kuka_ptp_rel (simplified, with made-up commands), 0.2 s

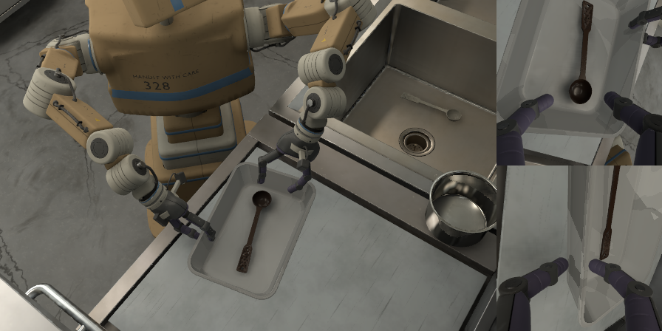R joints 130 0 -127 62 -25 35 121, 594 20 351, 32 53 -79, 41 67 62, 23, tips 0 -21 146, 0 19 146. L joints -34 146 53 85 -46 46 -122, 514 204 397, 21 -48 -85, -22 -87 44, 59, tips 0 38 146, 0 -38 147. Torso joints 264. Camera 1141 124 1447, -55 2 -84, 15 99 -7

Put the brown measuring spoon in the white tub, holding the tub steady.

R: PTP_REL {A1 -0.09, A2 -0.01, A3 -0.02, A4 0.00, A5 0.03, A6 -0.06, A7 -0.01}
R: GRIP(40.4)
R: SET_index({index_x 0.0, index_y -1.3, index_z 0.7})
L: PTP_REL {A1 3.37, A2 -0.72, A3 0.81, A4 -0.38, A5 -3.94, A6 2.91, A7 -1.44}
L: GRIP(58.2)
